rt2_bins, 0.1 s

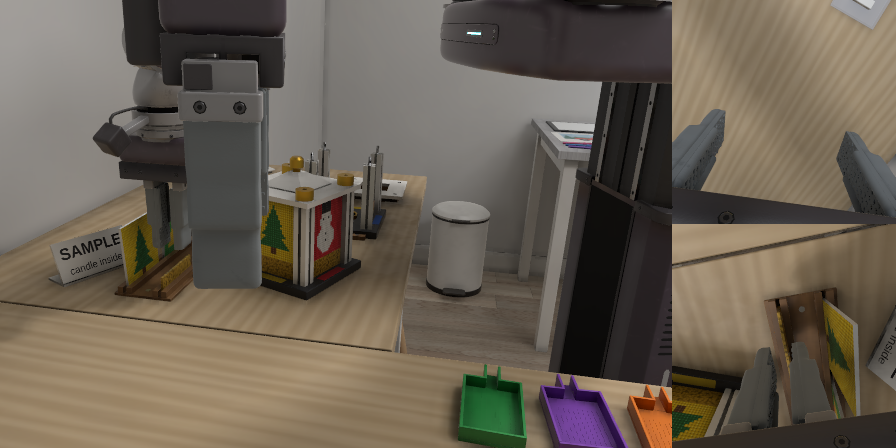R 509 111 67, -1 0 -100, 97 -26 -1, 16. L 398 504 216, 0 0 -100, 0 100 0, 94. Base. Camera 372 800 314, -8 -94 -32, -100 8 3

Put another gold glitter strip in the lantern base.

0 128 128 125 128 127 127 212 128 128 128 128 128 128 0 128 128 128
